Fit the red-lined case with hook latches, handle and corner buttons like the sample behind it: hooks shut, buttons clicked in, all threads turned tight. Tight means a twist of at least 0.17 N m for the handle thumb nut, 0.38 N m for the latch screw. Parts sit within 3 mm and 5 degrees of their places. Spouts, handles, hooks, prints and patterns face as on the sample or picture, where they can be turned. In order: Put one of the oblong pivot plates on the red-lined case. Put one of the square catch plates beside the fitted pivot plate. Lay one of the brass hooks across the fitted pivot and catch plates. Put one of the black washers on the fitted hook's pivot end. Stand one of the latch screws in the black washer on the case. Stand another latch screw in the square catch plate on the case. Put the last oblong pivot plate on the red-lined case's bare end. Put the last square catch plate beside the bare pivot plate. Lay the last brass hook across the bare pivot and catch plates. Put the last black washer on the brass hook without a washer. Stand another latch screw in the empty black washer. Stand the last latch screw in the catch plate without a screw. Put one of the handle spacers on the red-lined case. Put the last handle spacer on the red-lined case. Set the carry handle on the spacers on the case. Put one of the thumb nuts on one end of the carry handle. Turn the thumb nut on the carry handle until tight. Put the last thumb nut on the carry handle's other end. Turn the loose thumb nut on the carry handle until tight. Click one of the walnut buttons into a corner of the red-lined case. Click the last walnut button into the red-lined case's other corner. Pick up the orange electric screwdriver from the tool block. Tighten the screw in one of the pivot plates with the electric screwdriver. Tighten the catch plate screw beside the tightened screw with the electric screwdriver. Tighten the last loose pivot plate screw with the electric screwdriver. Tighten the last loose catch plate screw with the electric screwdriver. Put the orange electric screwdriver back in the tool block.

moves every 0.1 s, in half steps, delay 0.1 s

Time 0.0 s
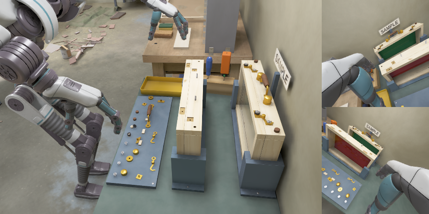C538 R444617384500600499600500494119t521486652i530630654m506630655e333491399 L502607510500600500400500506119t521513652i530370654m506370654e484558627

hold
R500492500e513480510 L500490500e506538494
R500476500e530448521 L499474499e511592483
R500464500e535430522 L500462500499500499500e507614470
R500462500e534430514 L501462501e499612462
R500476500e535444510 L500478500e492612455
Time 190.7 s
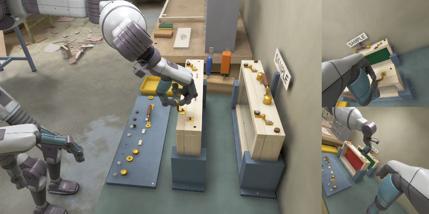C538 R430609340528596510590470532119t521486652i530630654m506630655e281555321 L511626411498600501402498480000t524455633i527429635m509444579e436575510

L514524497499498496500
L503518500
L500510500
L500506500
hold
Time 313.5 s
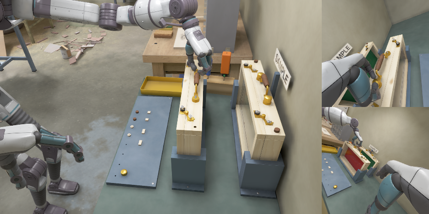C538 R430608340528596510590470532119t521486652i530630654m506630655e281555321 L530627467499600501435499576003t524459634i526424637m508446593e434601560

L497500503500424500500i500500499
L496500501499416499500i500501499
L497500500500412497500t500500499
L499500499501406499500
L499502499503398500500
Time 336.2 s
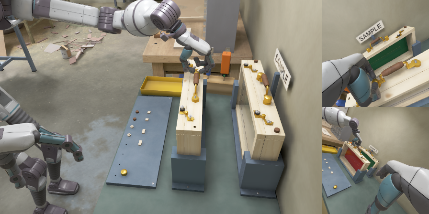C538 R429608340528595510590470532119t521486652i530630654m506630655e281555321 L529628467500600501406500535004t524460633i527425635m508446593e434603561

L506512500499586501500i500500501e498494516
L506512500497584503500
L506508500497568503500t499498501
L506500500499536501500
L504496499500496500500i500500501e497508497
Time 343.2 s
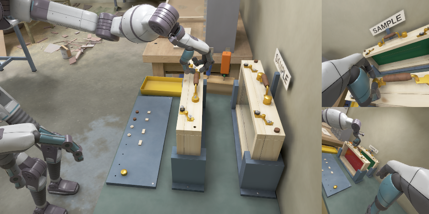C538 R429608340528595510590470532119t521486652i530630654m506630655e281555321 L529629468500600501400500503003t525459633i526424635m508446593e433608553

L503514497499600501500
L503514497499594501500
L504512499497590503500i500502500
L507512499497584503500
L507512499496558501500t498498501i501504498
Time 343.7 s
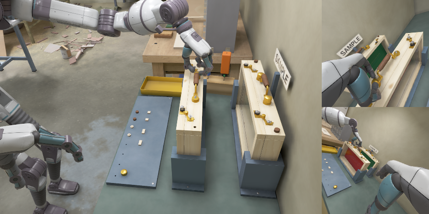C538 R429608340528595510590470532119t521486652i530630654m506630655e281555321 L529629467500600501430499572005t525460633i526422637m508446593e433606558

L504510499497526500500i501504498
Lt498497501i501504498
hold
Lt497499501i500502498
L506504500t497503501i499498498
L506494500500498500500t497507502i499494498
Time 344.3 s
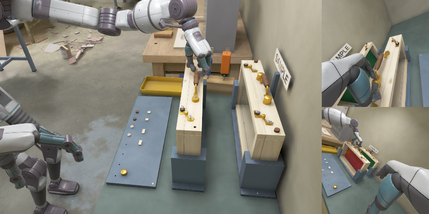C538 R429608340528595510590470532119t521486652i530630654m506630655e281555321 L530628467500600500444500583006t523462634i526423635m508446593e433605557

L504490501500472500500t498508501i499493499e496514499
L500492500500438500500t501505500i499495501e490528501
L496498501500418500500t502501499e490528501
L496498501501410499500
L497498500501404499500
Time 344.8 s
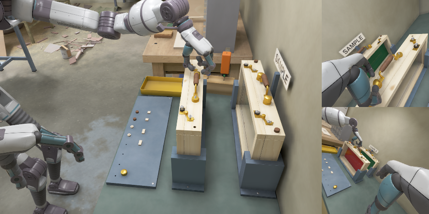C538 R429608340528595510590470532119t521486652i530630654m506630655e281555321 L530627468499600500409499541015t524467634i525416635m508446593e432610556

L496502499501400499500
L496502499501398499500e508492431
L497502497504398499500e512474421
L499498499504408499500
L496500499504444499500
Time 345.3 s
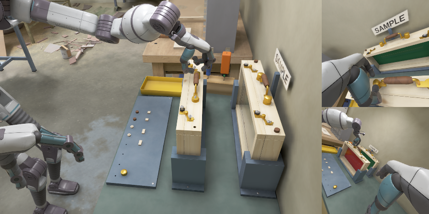C538 R429609340528596510590470532119t521486652i530630654m506630655e281555321 L529627467500600498412499453015t524467634i525416635m508446593e433608539

hold
hold
L501498501
L500500500
L500508497
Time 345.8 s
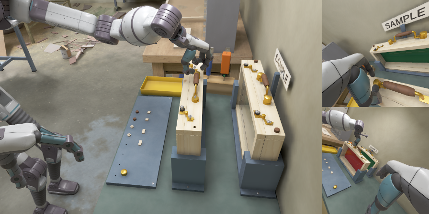C538 R429608340528596510590470532119t521486652i530630654m506630655e281555321 L529627468501600500416500446015t524467634i525416635m508446593e434607536

L501518499
L501520501
L500518503
hold
L500504500
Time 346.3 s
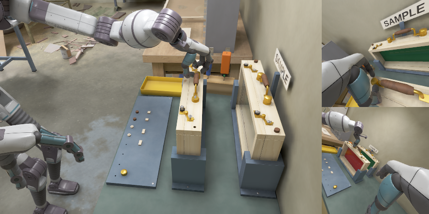C538 R430608340528596510590470532119t521486652i530630654m506630655e281555321 L529631468500600500416500446015t524467634i525416635m508446593e433609537

hold
hold
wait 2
L499500501
L497500503
hold
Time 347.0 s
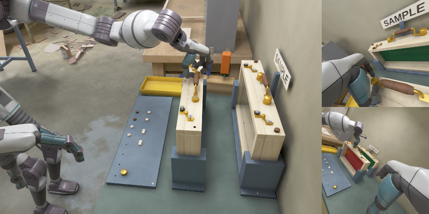C538 R430608340528596510590470532119t521486652i530630654m506630655e281555321 L529631468501600500416500446015t524467634i525416635m508446593e433609537

hold
Lt500499500i500501500
Lt500496500i501504500
L500500500500502500500t500495500i501505500
L500500500500504500500i501505500
Li500505500
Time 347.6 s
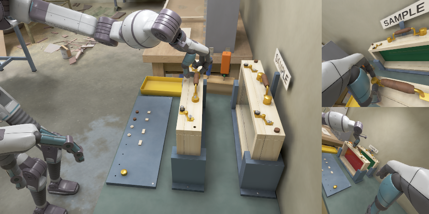C538 R429608340528596510590470532119t521486652i530630654m506630655e281555321 L529631468501600500415500448009t524463634i526421636m508446593e433609537

L501500501500504500500t500503500i500505500
L503502500500510500500t500499498i500504498
L503502500500530500500t501490495i502510494m500500497e501500533
L500500500500550503500t502482492i503515491m500501496
L501498501499562501500t502482492i503516491
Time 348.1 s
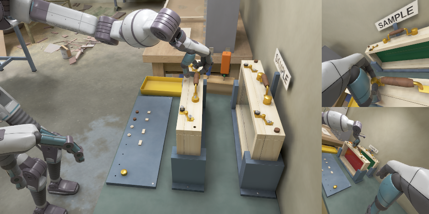C538 R430608340528595510590470532119t521486652i530630654m506630655e281555321 L529632468500600501406500467007t525463633i527424635m509446590e433610544

L501498501497562500500t501480491i504519490m500500496
L500498500499548499500m500500496
L501498499500532500500m500500496
L500498497499524501500m500500496
L499498496499522501500
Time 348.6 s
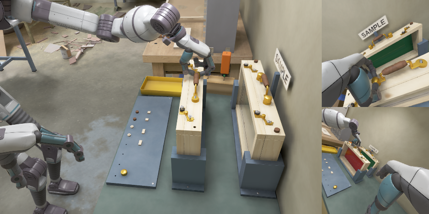C538 R430608340528595510590470532119t521486652i530630654m506630655e281555321 L530631468500600501400500507005t526462633i532425635m509446583e432611553

L499498496499522501500m500500496e500496517
L500500500500496500500
Lt501481491m500499497
hold
hold
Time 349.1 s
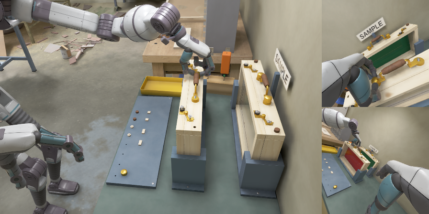C538 R429609340528595510590470532119t521486652i530630654m506630655e281555321 L530631468501600501400501506006t525461633i532425635m509445579e432611554

Lt503481491m500499499
Lt502486494i498516492
Lt501495498i499505498
Lt500501500i501500500m500501501
Li501499500
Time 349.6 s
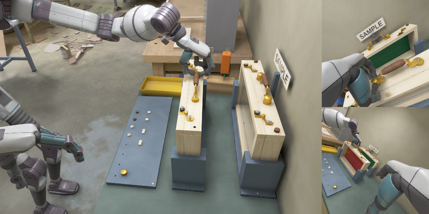C538 R429608340528596510590470532119t521486652i530630654m506630655e281555321 L530631468501600501400501507008t525463633i532424636m509445579e432611554

hold
Lt500500499i500499500
Lt500503500i500497500
Lt500506500i499493499m500500504
Li496494499m500500507
Lt499502500i495497500m500501509
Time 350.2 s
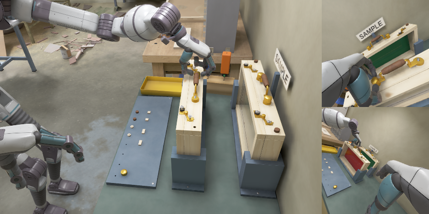C538 R430609340528596510590470532119t521486652i530630654m506630655e281555321 L530631468500600501400500507017t525469633i530417635m509446585e432611554

Lt499498500m500500508
Li497500500m500500506
hold
Li499500500
hold
L500498500t500501500i499499500
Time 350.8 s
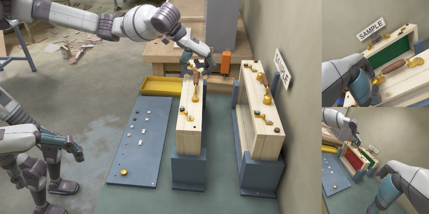C538 R429609340528596510590470532119t521486652i530630654m506630655e281555321 L530631468500600501400500507014t524466633i526417635m509446592e432611554

L500492500m500499501
L500482500i500499500
L500468500
L496458499
L477452497
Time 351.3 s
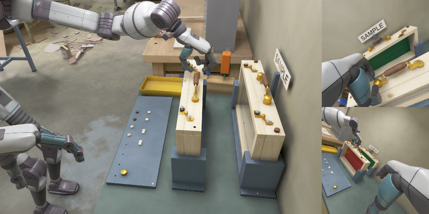C538 R430608340528596510590470532119t521486652i530630654m506630655e281555321 L529625468500600501400500507016t524467633i526416635m509445593e433608553

L453454493500502500500
L427466488
L405480484
L396490482
L393492482500502503500e489522514
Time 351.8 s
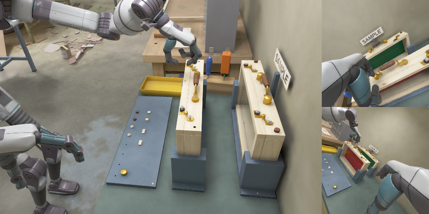C538 R429608340528595510590470532119t521486652i530630654m506630655e281555321 L509617465501600500400501508016t524468633i526415635m509445593e431612557

L393496482e489520511
L394496481501502501500e490520504
L394498481e492522497
L394498478500502503500e492522491
L397508469e490524482
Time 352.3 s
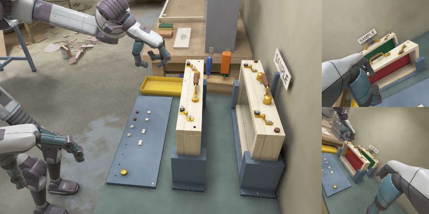C538 R430609340528596510590470532119t521486652i530630654m506630655e281555321 L481616459502600500400502509016t524468633i526415635m509445593e428618559

L404522460501502504500e499508482
L420540447503504503500e504498479
L438554434e499510465
L458564426500502503500e491526450
L474572425e486532449
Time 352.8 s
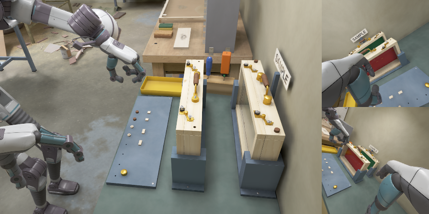C538 R429608340528596510590470532119t521486652i530630654m506630655e281555321 L461629442500600501401500512016t524468633i526415635m509445593e427622551

L482576425499502501500e488528450
L485576425e503498463
L488576425499502499500e517470469
L489574426499502499500e509480460
L489576426e491510450
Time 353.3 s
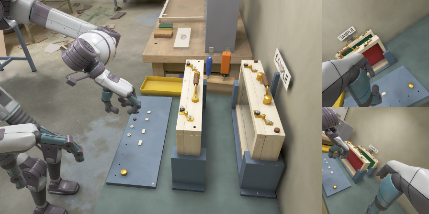C538 R430608340528596510590470532119t521486652i530630654m506630655e281555321 L458650422500600501401500513016t524468633i526415635m509445593e427621539

L489578426497502500500e482528445
L489582432e478532449
L489588441499502499500e475534455
L493592456499502499500e473534470
L495602474e475538486
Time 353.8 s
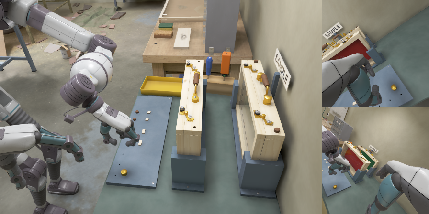C538 R429609340528596510590470532119t521486652i530630654m506630655e281555321 L455673407500600501401500514016t524468633i526415635m509445593e422629525

L499596490497502500500
L500586497
L501564501
L500542500
L501520501
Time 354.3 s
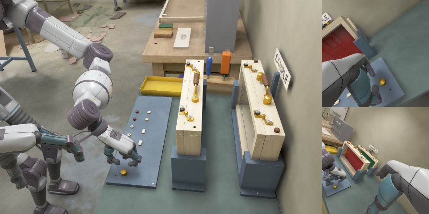C538 R430608340528596510590470532119t521486652i530630654m506630655e281555321 L455690406499600500401499515016t524468633i526415635m509445593e416637525

hold
hold
hold
L499504490e502494490
L497508480
L496514479
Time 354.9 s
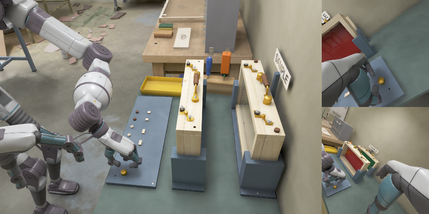C538 R430608340528596510590470532119t521486652i530630654m506630655e281555321 L455692404500600500401500515016t524468633i526415635m509445593e416636523

L496520484
L497518489
L500514497
L500510500
hold
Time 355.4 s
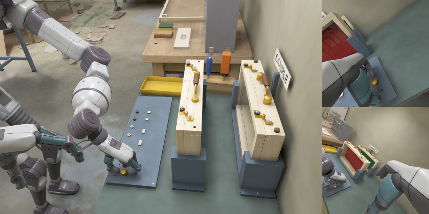C538 R430609340528596510590470532119t521486652i530630654m506630655e281555321 L455696402500600500401500515016t524468633i526415635m509445593e414638521

L500500500
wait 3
Lt500497500i500504500
Lt500495500i500505500
Li500505500
Li500505500
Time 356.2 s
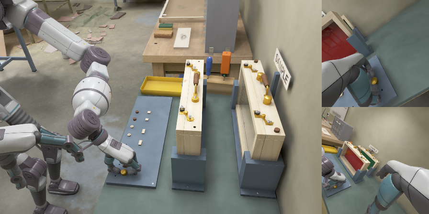C538 R429608340528596510590470532119t521486652i530630654m506630655e281555321 L455696402500600500401500515011t524464633i526419635m509445593e414638521

Lt501503500i501505500
Lt500502500i500502499m500500499
Lt501499499i501502498m500500497
Lt500495498i500503498m500501496
Lm500500496
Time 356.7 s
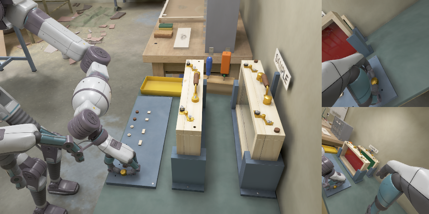C538 R430609340528596510590470532119t521486652i530630654m506630655e281555321 L455696402500600500401500515010t524465633i526423635m509445591e414638521

Lt500494499i500505499m500500496
Lt501495499i501505499m500500496
Lt501495499m500500496
Lt501494498i501505498m500500496
L500498500m500500496
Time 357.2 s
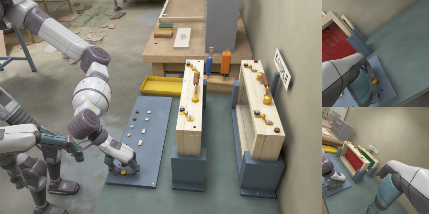C538 R429608340528596510590470532119t521486652i530630654m506630655e281555321 L455696402500600500401500515008t524463633i527423635m509445585e414638521

L500492500i501506498m500500496
L500484500
L500476500m500499497
L500460500e513482502
L500438500e521474502
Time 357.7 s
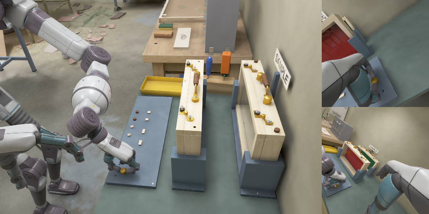C538 R430609340528596510590470532119t521486652i530630654m506630655e281555321 L455691402500600500401500515008t524463633i527424636m509445579e416636521

L500416503e524468502
L500406508e524466504
L504398516e525462509
L504400527e525464517
L507402535e527462524
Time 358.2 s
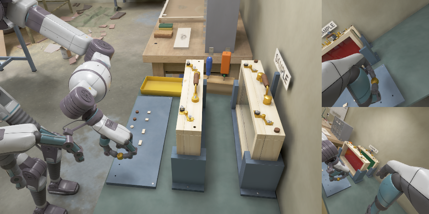C538 R429609340528595510590470532119t521486652i530630654m506630655e281555321 L455666405500600499401500515008t524463633i527424636m509444579e422627524

L508404543e528462529
L508404545e525462529
L508406545e524462530
L510404544e532438533
L509406547e546402544
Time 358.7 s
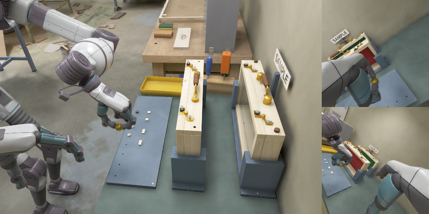C538 R430608340528595510590470532119t521486652i530630654m506630655e281555321 L457643416500600499401500515008t524463633i527424636m509444579e430616533

L518406547e550372551
L534414546e541380550
L555426539501500501500e524418538
L578446530e511454528
L593468521e506472517
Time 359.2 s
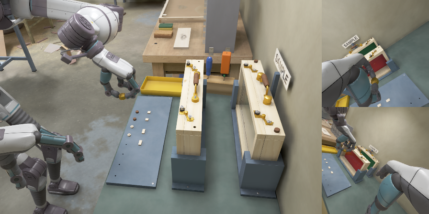C538 R429608340528595510590470532119t521486652i530630654m506630655e281555321 L466621427500600500401500515008t524463633i527424636m509444579e438591544

L602490512e504482507
L606504505e503488497
L606508502e502490490
L605508501e502490484
L603510502e502492482
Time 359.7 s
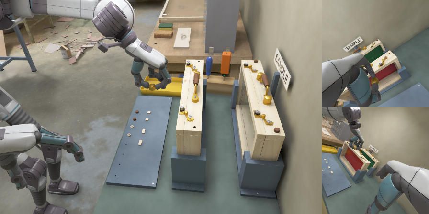C538 R430608340528596510590470532119t521486652i530630654m506630655e281555321 L493619430499600500401499515008t524463633i527424636m509444579e439587543

L603512502e502492476
L605514501e500492469
L593520501e499496467
L572524499
L548526500t502495499
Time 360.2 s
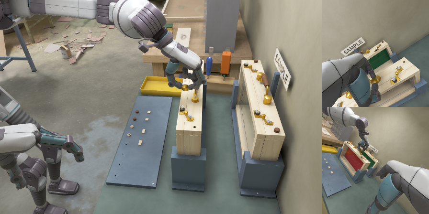C538 R430609340528596510590470532119t521486652i530630654m506630655e281555321 L521623431499600500401499515008t524463633i527424636m509444579e439585534

L524524499500500497500
L508520500
L500514500
hold
L500502500
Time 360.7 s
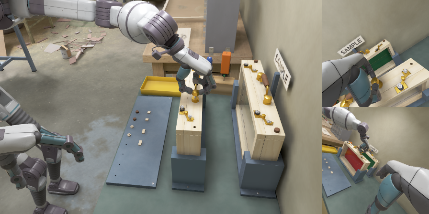C538 R430608340528596510590470532119t521486652i530630654m506630655e281555321 L524628431500600500401500515008t525463633i527424636m509444579e438587533

hold
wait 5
L499500501
L499502501
hold
L500502500
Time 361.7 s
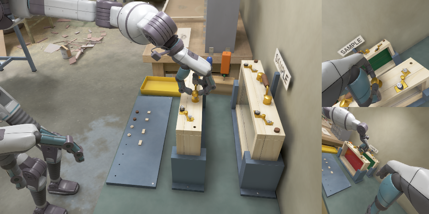C538 R429609340528596510590470532119t521486652i530630654m506630655e281555321 L524628431500600500401500515008t525463633i527424636m509444579e438588533

L500502500
L500504500
hold
L500502500
L500504500
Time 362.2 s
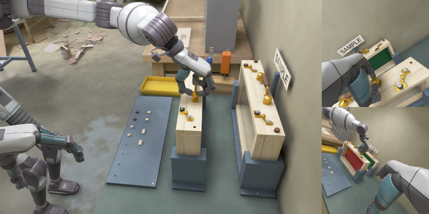C538 R430609340528596510590470532119t521486652i530630654m506630655e281555321 L524629431500600500401500515008t525463633i527424636m509444579e438588533

L500506500
L500506500
L500506500
L500500500
hold
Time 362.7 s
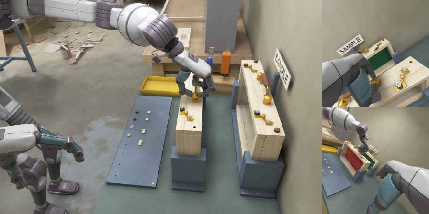C538 R429609340528596510590470532119t521486652i530630654m506630655e281555321 L524630431500600500401500515008t525463633i527424636m509444579e438589533

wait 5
Lt500497499i500502499
Lt500501500i500500501
Li500499500
Lt500501500
L500500503t500501500i500499499
Lt500502500i500498500
Lt500505500i499496499
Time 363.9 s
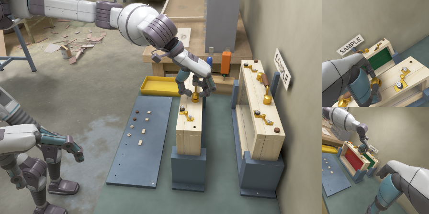C538 R430609340528596510590470532119t521486652i530630654m506630655e281555321 L524630431500600500401500515012t525466633i527421636m509444579e438589533

Lt500503500
Lt500501500i500497500m500501506
Lt500498500i500499500m500500507
Lm500500507
Lm500500507
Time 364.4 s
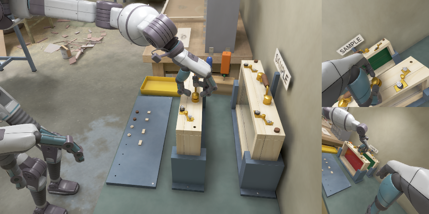C538 R429609340528596510590470532119t521486652i530630654m506630655e281555321 L524630431500600500401500515015t525467634i526418635m509445586e438589533

Lm500500506
Lm500501505
Lm500500503
L500496497t499497500i500504500
L499492496t499495500i500505500m500500501
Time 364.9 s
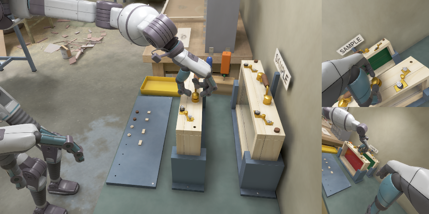C538 R430609340528596510590470532119t521486652i530630654m506630655e281555321 L524630431500600500401500515013t524466634i526419635m509445592e438589533

L499488499500496500500
L500486500500490500500i500504500
L499486499500464500500
L497492500500428500500t500503499i500501500
L496498496501404499500t501500499i501503499m500500499e487480398
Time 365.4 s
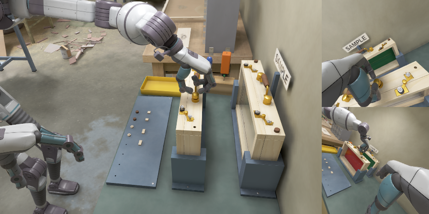C538 R430608340528596510590470532119t521486652i530630654m506630655e281555321 L524627431499600499401499487006t524462633i526424635m509446593e438587526

L496502496501396499500t501497498i501505498m500501496e483454380
L496500496503420497500t500497500i500500501m500500501e482448402
L499494499504462499500t500500501i500499501m500500501
Lt499499501i499497501
L501498504t500499501
